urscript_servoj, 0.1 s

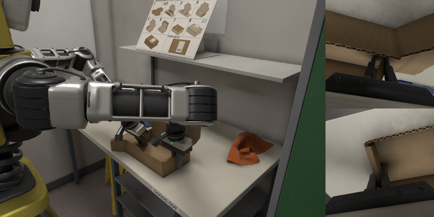R joints 84 34 -114 91 78 -60 60, 470 -163 25, 10 0 -99, -4 100 0, 9. L joints 86 15 -124 97 50 -58 105, 469 55 18, 44 2 -90, -4 100 0, 24. Torso joints 446. Base. Camera -51 -666 550, 61 69 -39, 75 -66 0
servoj([1.4709, 0.5931, -1.9956, 1.5967, 1.3637, -1.0463, 1.0511]) # right
rq_move(234) # right
servoj([1.5053, 0.2687, -2.1672, 1.6899, 0.8741, -1.0199, 1.8314]) # left
rq_move(200) # left
set_torso([0.446])
set_base([0.000, 0.000, 0.0000])

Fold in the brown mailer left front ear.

servoj([1.4753, 0.5996, -1.9969, 1.6129, 1.3579, -1.0485, 1.0659]) # right
rq_move(255) # right
servoj([1.5518, 0.2883, -2.1612, 1.7625, 0.9082, -1.0535, 1.8397]) # left
rq_move(199) # left
set_torso([0.442])
set_base([0.000, 0.000, 0.0002])
